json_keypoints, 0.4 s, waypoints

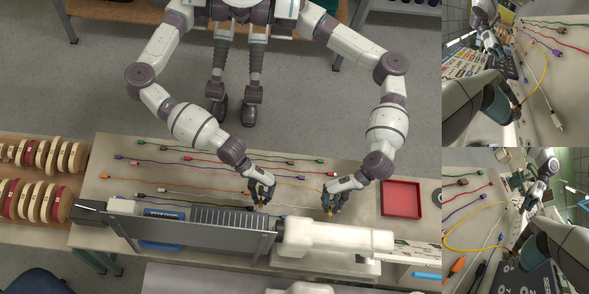R 907 175 113, 57 7 -82, 1 99 10, 2, tips 20 42 153, 24 73 155, 9 56 78. L 902 440 105, 58 -3 -82, -8 99 -9, 1, tips 20 -43 153, 25 -73 156, 9 -56 79. Base. Camera 1466 73 1757, -42 -4 -91, -13 99 1
{"right": {"points": [838.8, 166.3, 211.6, 906.4, 164.3, 111.9, 906.8, 185.9, 114.1], "thumb": [20.0, 42.2, 153.0], "index": [24.0, 72.5, 154.9], "middle": [8.9, 56.1, 78.4]}, "left": {"points": [833.1, 443.0, 203.2, 901.6, 450.4, 104.4, 903.3, 429.3, 106.3], "thumb": [20.4, -42.8, 153.1], "index": [24.8, -73.0, 155.5], "middle": [8.7, -55.9, 78.8]}, "base": [0.0, 0.0, 0.000]}

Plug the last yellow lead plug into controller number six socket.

{"right": {"points": [841.5, 166.2, 212.7, 909.1, 166.0, 113.0, 909.4, 185.9, 115.2], "thumb": [22.6, 49.7, 151.5], "index": [25.5, 64.0, 152.4], "middle": [8.9, 56.1, 79.1]}, "left": {"points": [834.7, 443.1, 203.8, 903.3, 450.7, 105.1, 904.9, 430.8, 106.8], "thumb": [22.5, -50.2, 151.1], "index": [24.8, -64.5, 152.5], "middle": [8.7, -56.0, 78.7]}, "base": [-0.1, -0.1, 0.000]}
